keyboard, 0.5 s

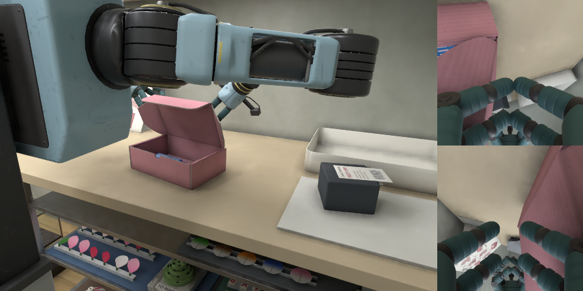R -10 202 880, -52 68 52, -46 29 -84, 19, tips 18 -17 130, 19 17 129, -19 16 129, -19 -17 130. L -194 202 978, 71 68 -16, 46 -29 84, 0, tips 19 10 127, 19 -4 125, -19 -6 125, -19 6 125. Base. Camera 1223, 0 33 95, 100 -1 0

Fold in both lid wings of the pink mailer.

R> a20 f31 s37 i18 l10 z10 thumb 0 -4 1 index 0 5 2 middle 0 9 3 ring 0 -6 2 L> a20 f32 s36 i18 l10 z28 thumb 0 9 3 index 0 -13 6 middle 0 -18 7 ring 0 13 6
